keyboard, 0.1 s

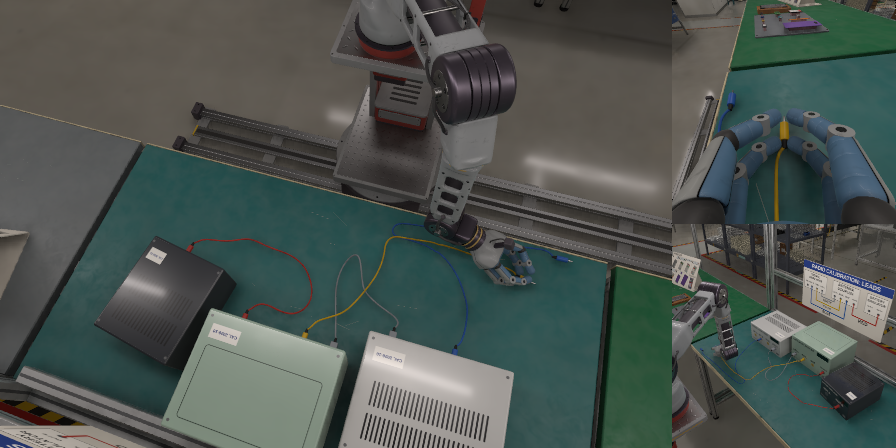R 387 1065 333, 78 49 -40, -46 0 -89, 5, tips 18 -10 146, 18 11 146, -18 11 146, -18 -11 147. Base. Camera 1092, -5 91 41, 100 6 0

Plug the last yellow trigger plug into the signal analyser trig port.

> x5 thumb 0 2 0 index 0 -1 0
